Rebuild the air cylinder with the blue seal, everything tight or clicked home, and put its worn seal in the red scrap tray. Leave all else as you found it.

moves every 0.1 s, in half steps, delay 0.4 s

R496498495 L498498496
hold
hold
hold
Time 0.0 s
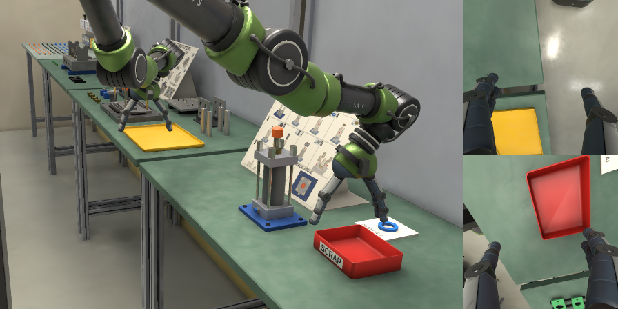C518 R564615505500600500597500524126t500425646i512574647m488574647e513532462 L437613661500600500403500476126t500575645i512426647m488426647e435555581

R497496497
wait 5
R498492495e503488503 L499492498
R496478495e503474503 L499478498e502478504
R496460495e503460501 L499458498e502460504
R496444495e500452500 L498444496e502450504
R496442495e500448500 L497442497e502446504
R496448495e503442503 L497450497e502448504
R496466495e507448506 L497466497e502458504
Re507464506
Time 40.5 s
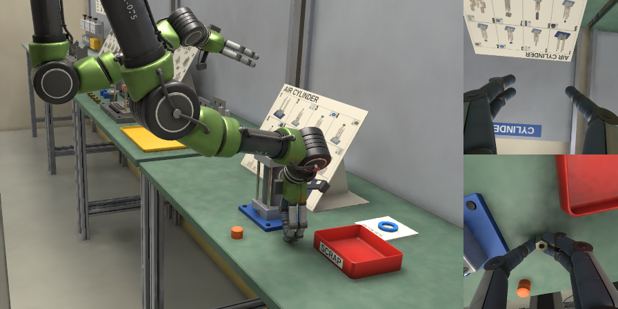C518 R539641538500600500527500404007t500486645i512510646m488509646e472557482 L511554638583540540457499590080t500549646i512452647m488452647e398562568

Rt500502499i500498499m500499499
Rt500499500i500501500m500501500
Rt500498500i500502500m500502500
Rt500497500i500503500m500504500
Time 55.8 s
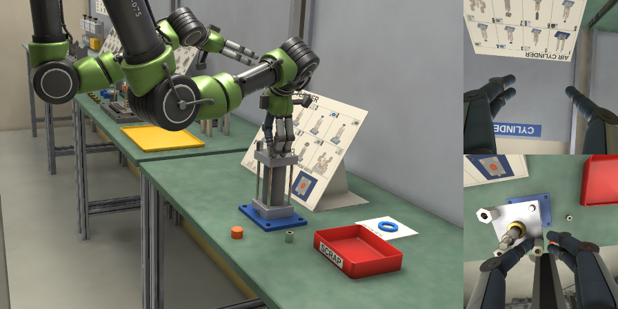C518 R531598562500600500540500408021t500479646i512518647m488517647e472555491 L510554638583540540457499590080t500549646i512452647m488452647e398562568

R560498491t500501501
R523500453t500499501i500493499
R464500452
R443502503i500499500
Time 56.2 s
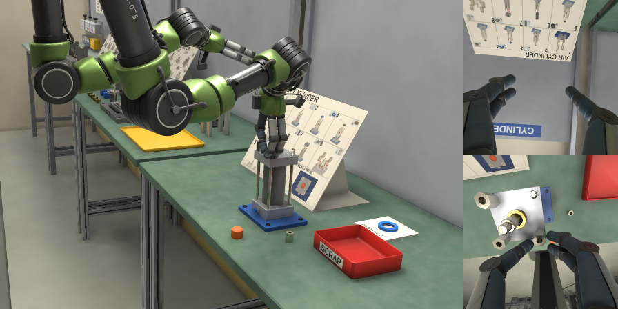C518 R525598563500600500540500408021t500481645i512520647m488517647e468556489 L511554638583540540457499590080t500549646i512452647m488452647e398562568

R463502545
R522496536t500505499
R557498490t500501499
R523500453i500493498
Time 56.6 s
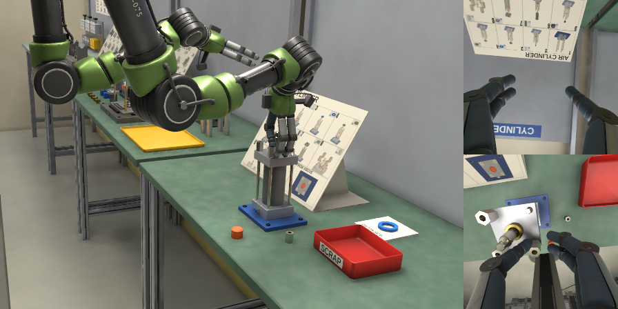C518 R530597561500600501540501408025t500475647i512518647m488518647e470556489 L511554638582540540457499590080t500549646i512452647m488452647e398562568

R467500454
R444500503i500499500
R463502545t500507499
R522496534
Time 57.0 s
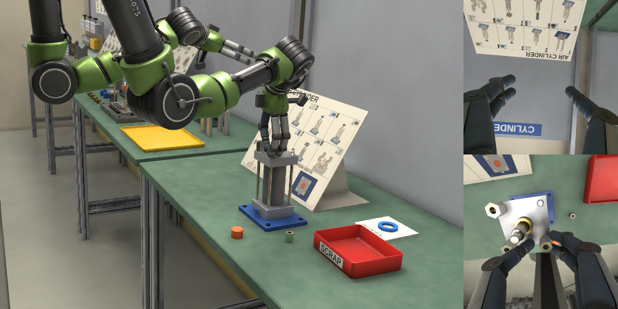C518 R529597563500600500540500408020t500482646i512520647m488518647e472554492 L510553637583540540457499590080t500549646i512452647m488452647e398562567

R557498490
R523500453i500493498
R467500454
R444502503i500499500
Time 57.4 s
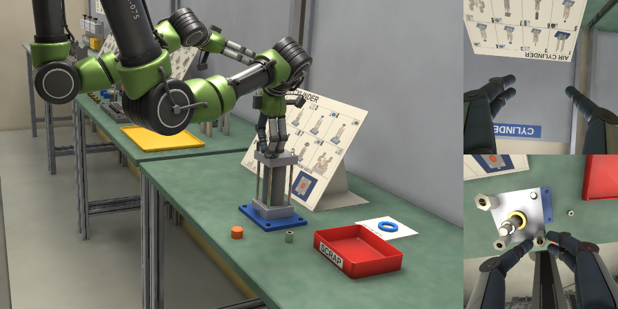C518 R525598563500600500540500408021t500480645i512520647m488517647e468556489 L511554638583540540457499590080t500549646i512452647m488452647e398562568

R463502545t500507498
R522494536
R557498490i500498499
R523500453t500499500i500493498
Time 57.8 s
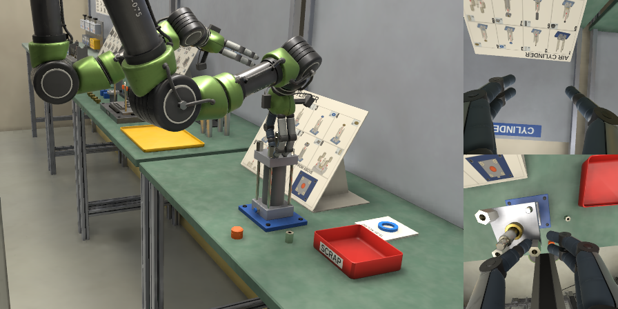C518 R530597561500600501540501408025t500475647i512517647m488518647e470556489 L511554638583540540457499590080t500549646i512452647m488452647e398562568

R466502452t500499500
R444502503t500501500i500499500
R463502545t500507499
R522494536t500505499
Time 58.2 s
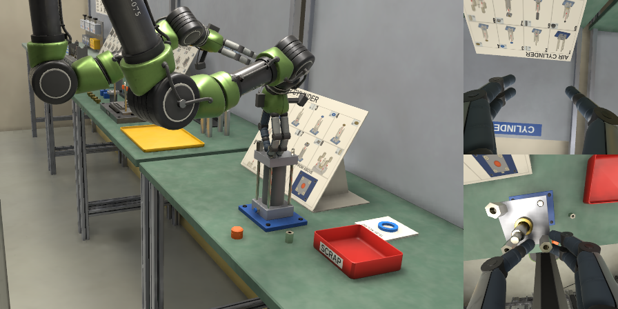C518 R529597563500600500540500408020t500482645i512520647m488518647e472554492 L510553637583540540457499590080t500549646i512452647m488452647e398562567

R557496490t500502500i500498499
R523500453i500493498
R464500452
R444502503i500499500
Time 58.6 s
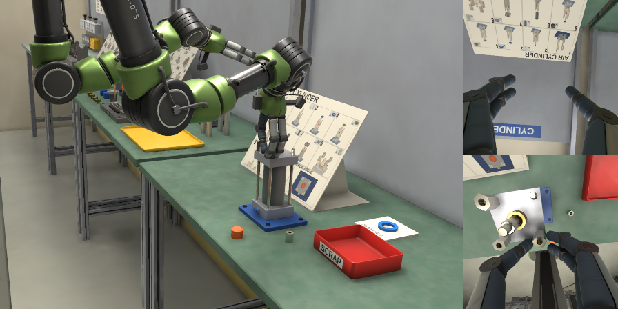C518 R526598563500600500540500408022t500480646i512520647m488517647e468556489 L511554638583540540457499590080t500549646i512452647m488452647e398562568

R463504545t500507498
R522496536
R557498490t500501499
R523500453i500493498
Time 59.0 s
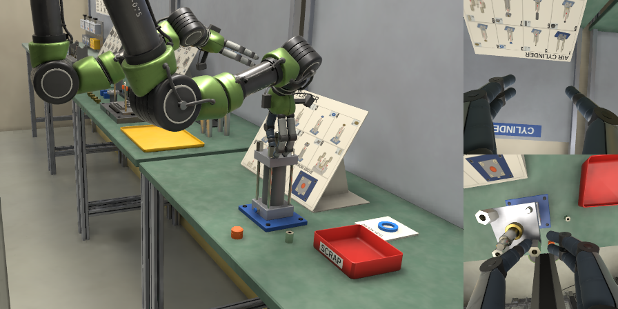C518 R530597561500600501540501408025t500475647i512517647m488518647e470556489 L511554638583540540457499590080t500549646i512452647m488452647e398562568

R466500452
R444500503t500501500i500499500
R458502544t500507499
R497494538t500505499
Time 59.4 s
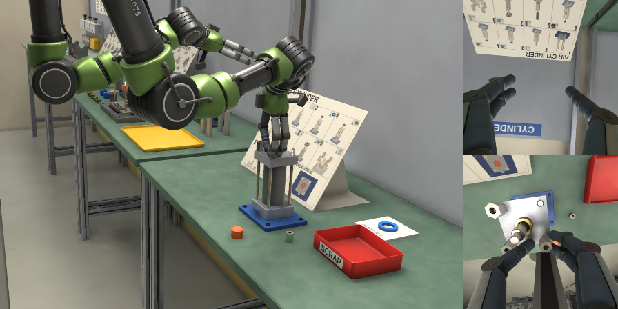C518 R529597563500600500540500408020t500482645i512520647m488518647e472554492 L510553637583540540457499590080t500549646i512452647m488452647e398562567

R516498497t500501500
R518500477i500491497
Ri500493498
R501500493i500498499
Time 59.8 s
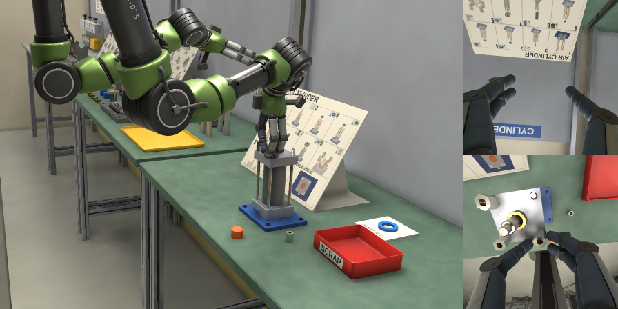C518 R525598563500600500540500408021t500480646i512520648m488517647e468556489 L511554638583540540457499590080t500549646i512452647m488452647e398562568

hold
Ri500501501
hold
Ri500501500
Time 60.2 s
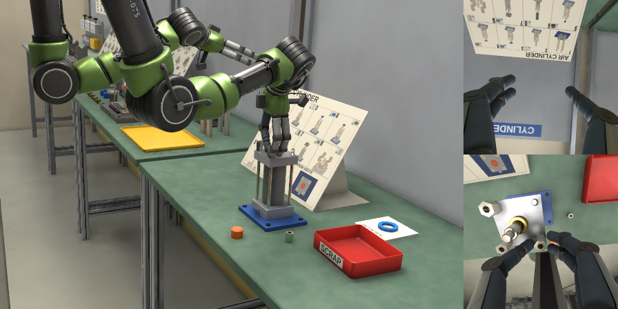C518 R528598562500600500540500408019t500481646i512517646m488517647e470555490 L511554638583540540457499590080t500549646i512452647m488452647e398562568

Rt500501500i500494500m500494500
R500498500
Rm500494500
R498496501i500494500m500494500
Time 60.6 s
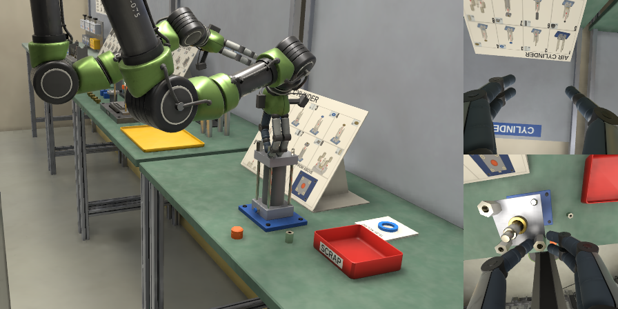C518 R528598562500600500540500408019t500481646i512517647m488517647e470556490 L510554638583540540457499590080t500549646i512452647m488452647e398562568

Ri500494500m500494500
Ri500499500m500494500
Rt500503499i500497498m500498499
Rt500507498i500494497m500497498
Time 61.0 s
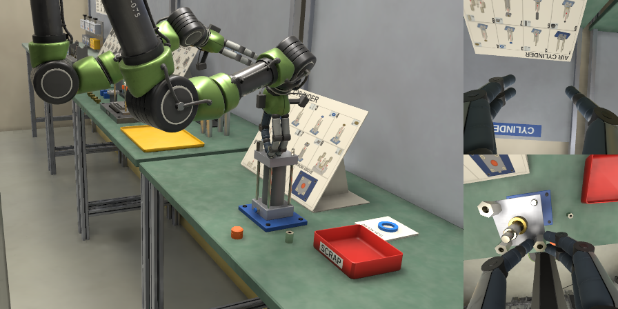C518 R528598562500600500540500408014t500481646i512512647m488512647e470555490 L511554638583540540457499590080t500549646i512452647m488452647e398562568

R497498499t500508497i500493497m500496497
R497496499
R499492498m500495498
R499490498i500493497
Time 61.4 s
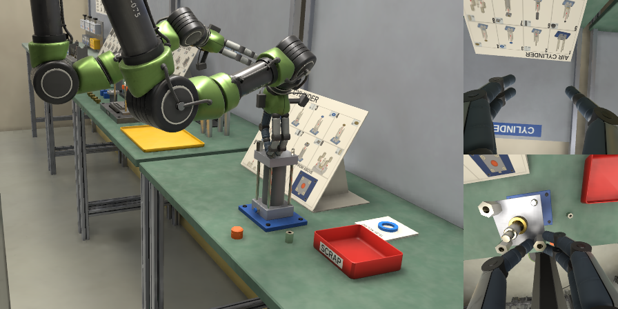C518 R528597562500600500540500408011t500482646i512511647m488509647e470555490 L511554637583540540457499590080t500549646i512452647m488452647e398562568

R499486498i500492497
R499480498t500508498m500495498
R499476498t500508497i500491497m500495498
R497478499t500506498i500492497m500497498
R497478499
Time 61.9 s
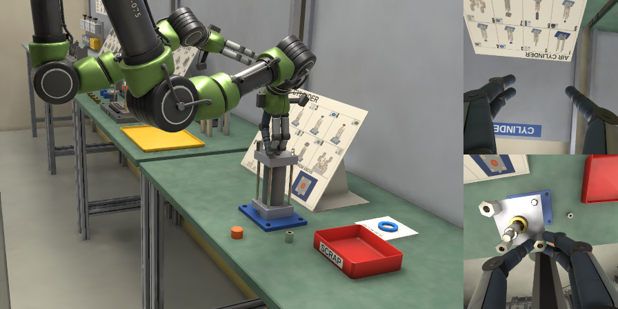C518 R528597562500600500540500408009t500483645i512511647m488508647e470555490 L511554638583540540457499590080t500549646i512452647m488452647e398562568

R499476498
R499480498
hold
hold
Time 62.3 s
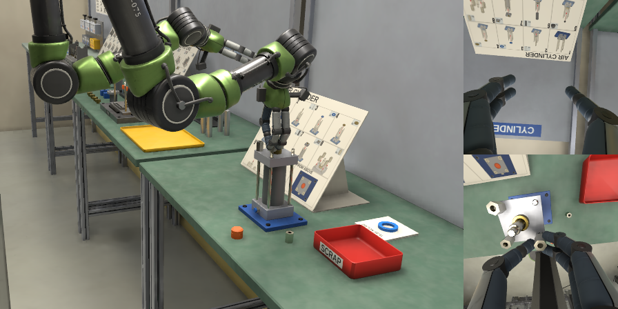C518 R528593562500600500540500408009t500483645i512511647m488508646e471555491 L511554638583540540457499590080t500549646i512452647m488452647e398562568

hold
R507494466500504500500
R519492433500510500500
R529496398500516500500
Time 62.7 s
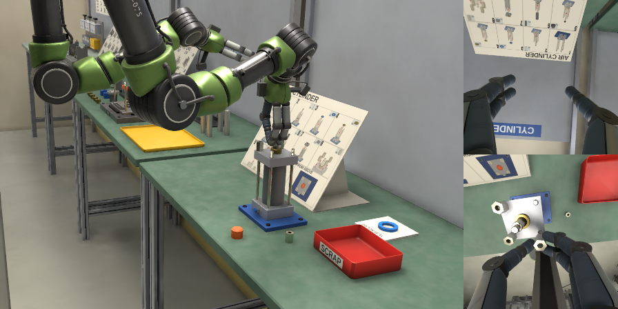C518 R528591562500600500540500408009t500483645i512511647m488508646e471555491 L511554638583540540457499590080t500549646i512452647m488452647e398562568

R530508384500520500500
R523542392500518500500
R510578413500512500500
R495610443t500507497i500491496m500496499
R486624467t500506498i500492497m500497500
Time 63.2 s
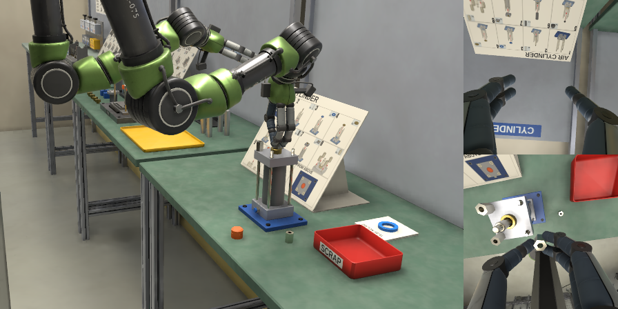C518 R531590553500600500536500407009t500483645i512511647m488508646e470556487 L511554638583540540457499590080t500549646i512452647m488452647e398562568

R482632479497502499500i500491496m500496499
R482632484t500507497
R483632486t500508497i500490496m500495498
R486628489
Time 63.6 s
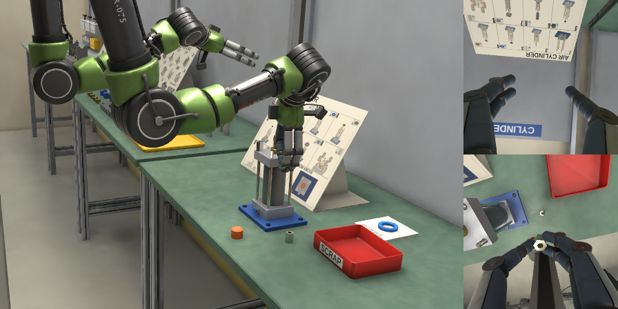C518 R533601537499600501528501404009t500484645i512511647m488508646e464559478 L511554637583540540457499590080t500549646i512452647m488452647e398562568

R492610491
R496588495
R497552499502500499500
R497524499
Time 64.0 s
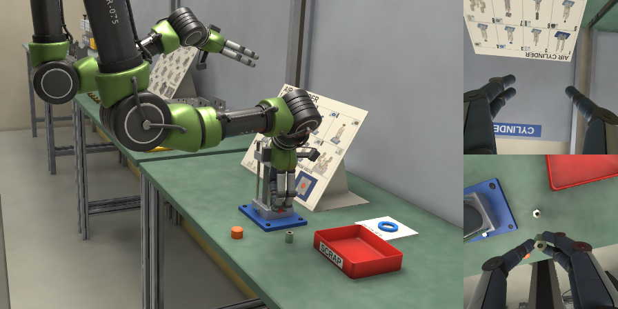C518 R531624534499600499527500404009t500483645i512510647m488508646e460560476 L511554638583540540457499590080t500549646i512452647m488452647e398562568

hold
Rt500506499i500492497m500498499
Rt500506498i500491497m500497499
Rt500504499i500494498m500498500
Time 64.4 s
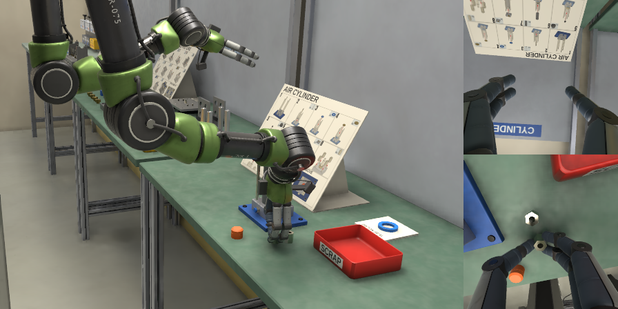C518 R530641533499600499527500404008t500484645i512510647m488507646e462560477 L511554637583540540457499590080t500549646i512452647m488452647e398562568

Rt500502499i500498499m500499500
Rt500500499i500501500m500501500
Rt500498500i500502500m500502500
Rt500497500i500504500m500504500
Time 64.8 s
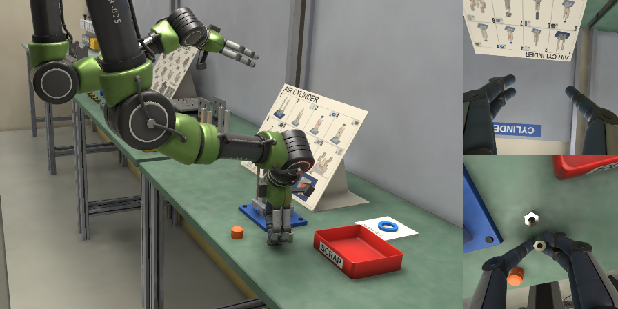C518 R530642533500600500527500404009t500483645i512510647m488507646e462560477 L511554638583540540457499590080t500549646i512452647m488452647e398562568

Rt500496500i500504500m500505500
Rt500493500i500509500m500511500
Rt500497500m500510500
Rt500501500
Rt500502500
hold
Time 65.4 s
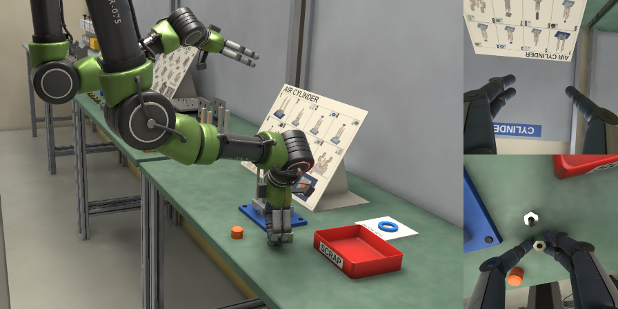C518 R530642533500600500527500404016t500479645i512514647m488511647e462560477 L511554638583540540457499590080t500549646i512452647m488452647e398562568

hold
R500492500i500500499
R500472500
R497446499
